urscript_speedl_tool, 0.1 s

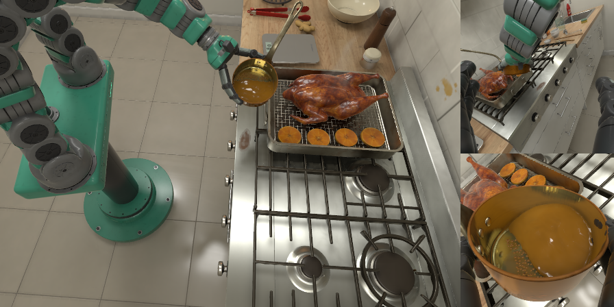R 74 575 558, 75 55 -37, -60 33 -73, 122, tips 0 -72 146, 12 69 147, -12 66 147. L -232 455 794, 53 9 -84, -79 41 -45, 126, tips 0 75 145, 12 -74 147, -12 -74 147. Camera 771, 2 87 49, 100 -2 0

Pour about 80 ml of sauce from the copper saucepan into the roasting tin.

speedl(in_tool([-0.036, -0.045, -0.028, 0.08, -0.07, 0.06]), a=5) # right
rq_move(37) # right
set_thumb([0.000, 0.051, -0.010]) # right
set_index([0.000, -0.021, 0.003]) # right
set_middle([0.000, 0.040, 0.000]) # right
speedl(in_tool([0.000, 0.000, 0.000, 0.00, 0.00, 0.00]), a=5) # left
rq_move(0) # left
set_thumb([0.000, 0.000, 0.000]) # left
set_index([0.000, 0.000, 0.000]) # left
set_middle([0.000, 0.000, 0.000]) # left
